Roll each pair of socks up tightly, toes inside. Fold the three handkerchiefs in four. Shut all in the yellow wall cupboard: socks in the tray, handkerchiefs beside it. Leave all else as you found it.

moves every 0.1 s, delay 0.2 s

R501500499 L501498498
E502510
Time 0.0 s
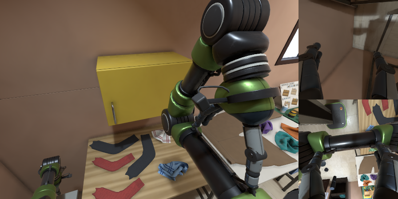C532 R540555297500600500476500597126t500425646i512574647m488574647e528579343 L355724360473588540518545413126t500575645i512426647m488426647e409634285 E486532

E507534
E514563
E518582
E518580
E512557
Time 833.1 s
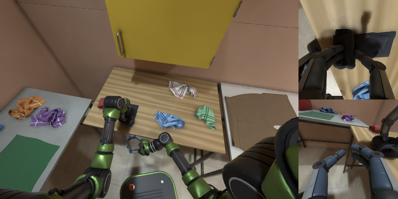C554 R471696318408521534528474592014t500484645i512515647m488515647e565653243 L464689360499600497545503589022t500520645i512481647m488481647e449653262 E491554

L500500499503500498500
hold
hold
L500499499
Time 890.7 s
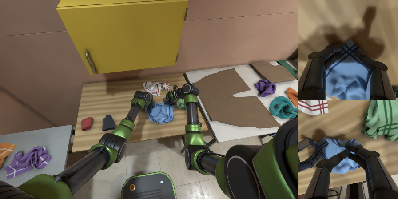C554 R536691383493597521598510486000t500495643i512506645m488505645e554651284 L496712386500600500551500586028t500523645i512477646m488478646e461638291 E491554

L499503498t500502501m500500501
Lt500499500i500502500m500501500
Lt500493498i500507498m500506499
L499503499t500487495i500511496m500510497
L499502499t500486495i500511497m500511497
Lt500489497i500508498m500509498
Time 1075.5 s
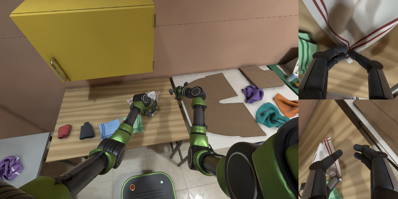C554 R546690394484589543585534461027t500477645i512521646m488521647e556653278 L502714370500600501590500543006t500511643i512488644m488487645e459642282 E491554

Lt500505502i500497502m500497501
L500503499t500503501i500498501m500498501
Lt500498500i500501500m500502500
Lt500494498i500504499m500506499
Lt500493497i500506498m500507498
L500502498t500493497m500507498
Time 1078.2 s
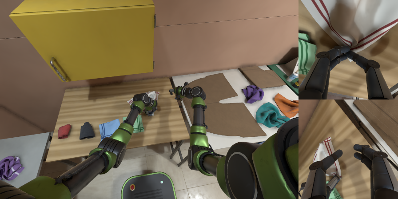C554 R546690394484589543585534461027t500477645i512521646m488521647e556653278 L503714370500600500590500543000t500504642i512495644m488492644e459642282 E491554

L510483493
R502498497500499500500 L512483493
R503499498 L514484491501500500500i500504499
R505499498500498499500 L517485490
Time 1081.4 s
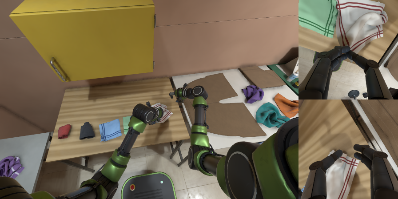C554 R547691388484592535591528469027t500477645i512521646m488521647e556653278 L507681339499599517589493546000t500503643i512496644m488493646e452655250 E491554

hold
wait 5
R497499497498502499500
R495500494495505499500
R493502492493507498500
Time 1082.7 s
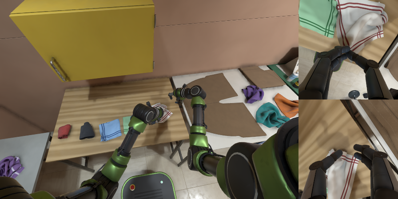C554 R545692386488595530589524461027t500477645i512521646m488521647e555653277 L507680339498599517589494546000t500503643i512496644m488493646e452655250 E491554

R489510487488511497500 L499501500
R489512487488512497500
R489513487488512497500t500498500i500502500m500502500
R489514487489512497500 L500501500
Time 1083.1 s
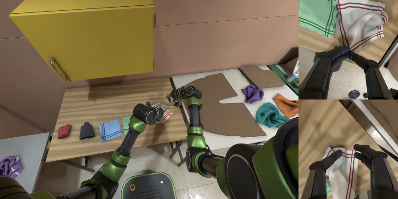C554 R542695382494598519584516448027t500477645i512521646m488521647e554653276 L507681339498599517589494546000t500503643i512496644m488493646e452655250 E491554

R489515487489512498500
R489516487491510498500 L500501500
R490516488493507498500 L499502500
R490517488496504499500 L499503500
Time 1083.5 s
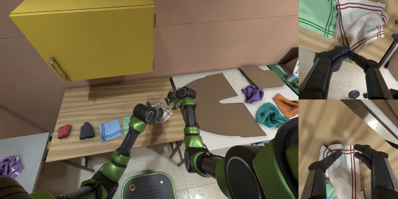C554 R539700377498600506576505435030t500476645i512523646m488523647e552653276 L507681339498599517589494546000t500503643i512496644m488493646e452655250 E491554

R491518489 L499504500
R491518489 L499504500
R493517490 L499504501
R495512493
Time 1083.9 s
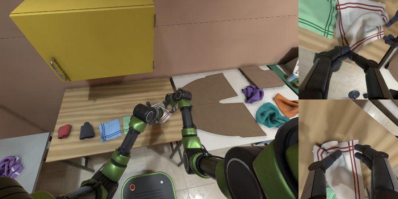C554 R536706374500600500572500430031t500475645i512523646m488523647e551653275 L507682340498599517589494546000t500503643i512496644m488493646e452655250 E491554

L500501500
hold
hold
hold
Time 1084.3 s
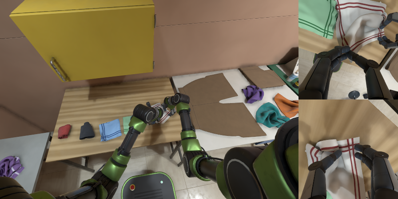C554 R534710371500600500572500430031t500475645i512523646m488523647e551654273 L507683340498599517589494546000t500503643i512496644m488493646e452655250 E491554

R501501499
R502503499
R503504500
R503504500
R503503500
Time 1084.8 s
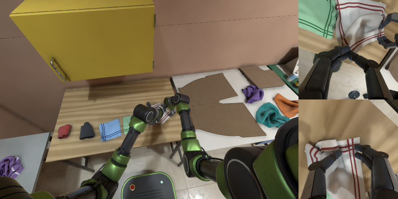C554 R534711371500600500572500430031t500475645i512523646m488523647e551654273 L507683340498599517589494546000t500503643i512496644m488493646e452655250 E491554

hold
hold
hold
hold
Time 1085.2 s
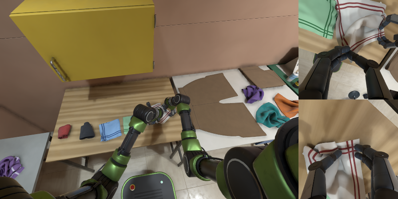C554 R535712372500600500572500430031t500476645i512523646m488523647e551654273 L507683340498599517589494546000t500503643i512496644m488493646e452655250 E491554

R499500499
R499501499
R499502499
R500502499
R500502499
R500503499
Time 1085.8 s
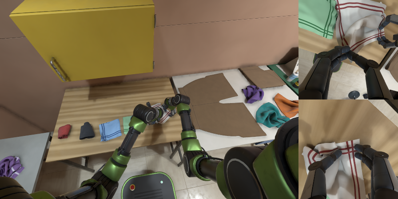C554 R535713372500600500572500430031t500476645i512523646m488523647e551654273 L507683340498599517589494546000t500503643i512496644m488493646e452655250 E491554

Rt500502500i500498500m500498500
R500502499t500507498i500495499m500494499
Rt500512496i500491497m500490497
Rt500512496i500491497m500490497
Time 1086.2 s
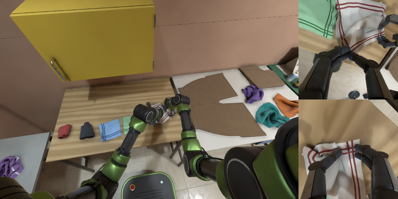C554 R535713372500600500572500430029t500476645i512522646m488523646e551654273 L507683340498598517589494546000t500503643i512496644m488493646e452655251 E491554

Rt500509497i500493498m500492498
R499500499t500505499i500495499
R499501499t500502500i500497500
Rt500499502i500499501m500500501
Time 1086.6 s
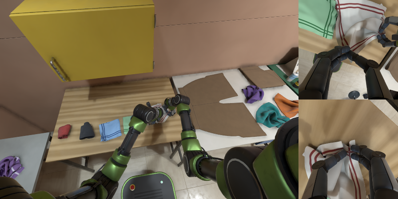C554 R535714372500600500572500430007t500489641i512513644m488512644e551654273 L507683340498599517589494546000t500503643i512496644m488493646e452655250 E491554

R499502499t500497503i500501502m500502502
R500503499t500496503i500502502
R500503499
R500503499
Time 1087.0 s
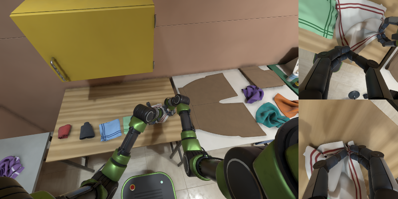C554 R535714372500600500572500430005t500489642i512512644m488511644e551654274 L507683340498598517589494546000t500503643i512496644m488493646e452655251 E491554

Rt500496502m500502502
R500502499t500495502i500503501m500504501
Rt500497502i500502501m500502501
Rt500500501i500499500m500500501
R499502499t500504499i500496499m500497499
Rm500496499
Rt500507497i500494498m500494498
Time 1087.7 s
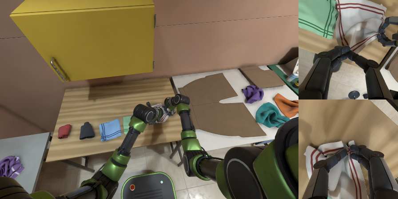C554 R535714372500600500572500430006t500489643i512513645m488512645e551654274 L507683340498599517589494546000t500503643i512496644m488493646e452655251 E491554

Rt500506498i500494499m500495499
Rt500505498i500495499m500496499
Rt500504499m500496499
R500502499t500505498i500495499
hold
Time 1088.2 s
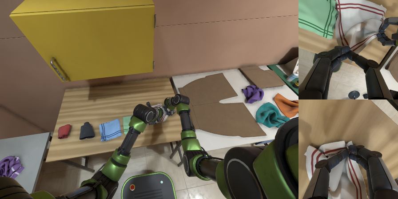C554 R535714372500600500572500430000t500494642i512509644m488507644e551654274 L507683340498599517589494546000t500503643i512496644m488493646e452655251 E491554

Rm500496499
hold
hold
R499502499
Rt500506498
hold
hold
Ri500494498m500495498
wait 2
R499496498 L500500500
R499491497501500500500 L501500501500499500500
R498484496502500500500 L501500502
R498480495 L501500501501499499500
R499478494502500500500 L501500501501499499500
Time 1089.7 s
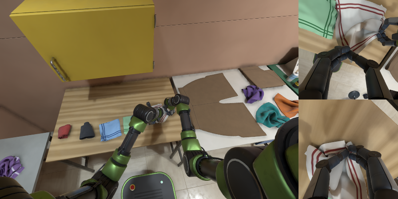C554 R535713372500600500572500430000t500494642i512508645m488507644e551654273 L507683340498599517589494546000t500503643i512496644m488493646e452655251 E491554

R500477494503500500500 L500499501
R501476494504500501500 L499498502501499500500
R502476494504500501500 L499497503501498500500
R504475493505500501500 L499496503502498500500
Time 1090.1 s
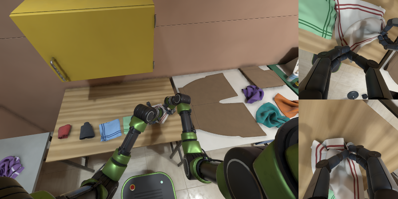C554 R534706370500600503572502430000t500494642i512508645m488507644e551655270 L508684341499598518588493547000t500503643i512496644m488493646e452655251 E491554

R506474493505500500500 L499494503
R507473493505500500500 L498492504502499500500
R508473493505500500500 L498491504502499500500
R509472492505500500500 L498490504503499500500
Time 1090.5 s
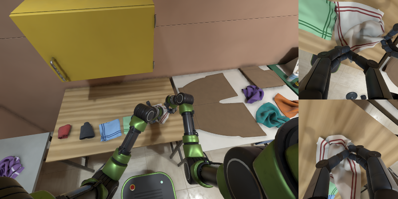C554 R536698369499600508572506431000t500494642i512508645m488507644e551655266 L508683342498598519587492548000t500503643i512496644m488493646e452655251 E491554

R509471492506500501500 L498489504503498500500
R509471492506500501500 L497487504503498500500
R508471492506499500500 L497486505504498500500
R508470492506498500500 L497485505505497500500
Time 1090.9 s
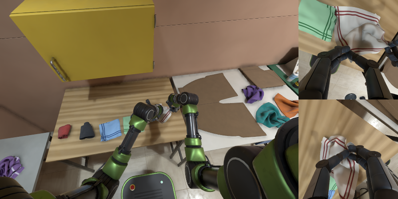C554 R538689367499599514572511431000t500494642i512508645m488507644e552656262 L507680344498598522587491549000t500503643i512496644m488493646e452654252 E491554

R508470491506498500500 L498483505506497499500
R508470491506498500500 L498480505506497499500
R508471491507498500500 L497479505506497499500
R508471491507497500500 L497477505506497500500
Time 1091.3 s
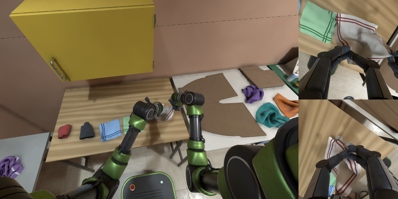C554 R541680364498598521573516433000t500494642i512508645m488507644e552656259 L506675346497596526585488551000t500503643i512496644m488493646e453654252 E491554

R507471491506497500500 L497477505506497500500
R506471492506497499500 L498476505506497500500
R504471492506498500500 L498476505506497500500
R503472493507498500500 L497477504506497500500
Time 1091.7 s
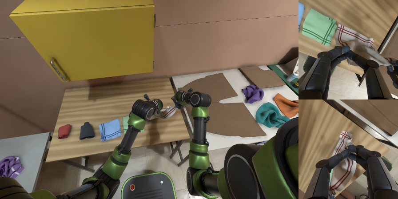C554 R544670362497596529574521437000t500494642i512508645m488507644e552656257 L505668348497594533583484553000t500503643i512496644m488493646e453654253 E491554

R502472493507499500500 L497477504506498500500
R502473494507499500500 L496477503506499500500
R502474494507499500500 L496476503506499500500
R502475495506499500500 L496476502505499500500
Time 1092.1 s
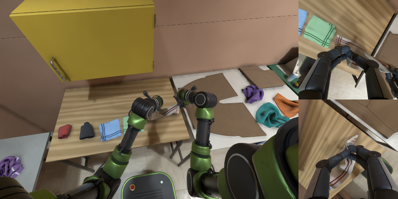C554 R545661360496593536576526440000t500494642i512508645m488507644e552656255 L505660350496592539581480555000t500503643i512496644m488493646e454654254 E491554

R501476495506500500500 L497477502505499500500
R500477496506500501500 L497478502505499500500
R500478496506500501500 L497479502505499500500
R500480496505499500500 L496480501505499500500
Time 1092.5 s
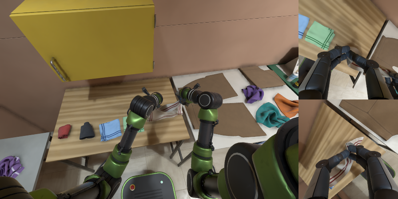C554 R546652359496590543576530443000t500494642i512508645m488507644e552657255 L504652352496590544581477554000t500503643i512496644m488493646e455653255 E491554

R500482496505499500500 L497482500504499500500
R500487497 L497487500
hold
hold
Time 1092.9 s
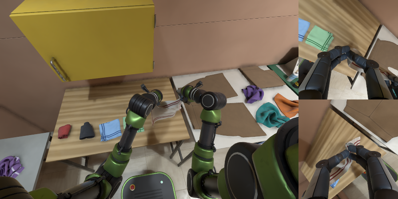C554 R546646358495588548577534445000t500494642i512508645m488507644e552657255 L503646353495587549580474554000t500503643i512496644m488493646e455653256 E491554

R499499499
hold
hold
hold
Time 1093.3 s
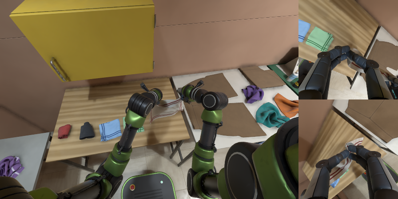C554 R546644358495587549577535446000t500494642i512508645m488507644e552657255 L502644353495587550580474554000t500503643i512496644m488493646e456653257 E491554

hold
hold
hold
hold
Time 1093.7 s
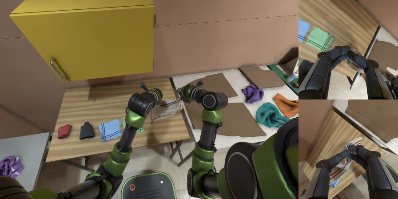C554 R546644358495587549577535446000t500494642i512508645m488507644e552657255 L502644353495587550580474554000t500503643i512496644m488493646e456653257 E491554

hold
hold
hold
hold
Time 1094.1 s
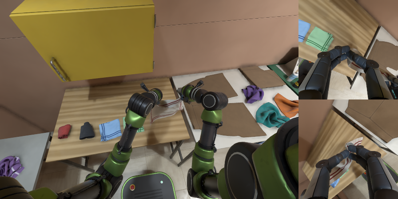C554 R546644358495587549577535446000t500494642i512508645m488507644e552657255 L502644353495587550580474554000t500503643i512496644m488493646e456653257 E491554

hold
hold
hold
hold
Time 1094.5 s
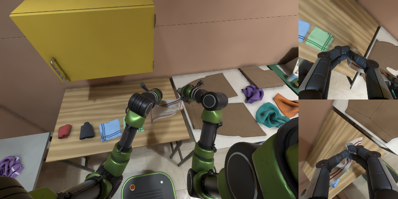C554 R546644358495587549577535446000t500494642i512508645m488507644e552657255 L502644353495587550580474554000t500503643i512496644m488493646e456653257 E491554

R499503492498500500500 L499503492498500499500
R498506486496500499500 L498507486496500499500
R498509481495499499500 L498510481495501500500
R497510480494499499500 L497510479494501500500
R498511481493499499500 L496511480493501500500
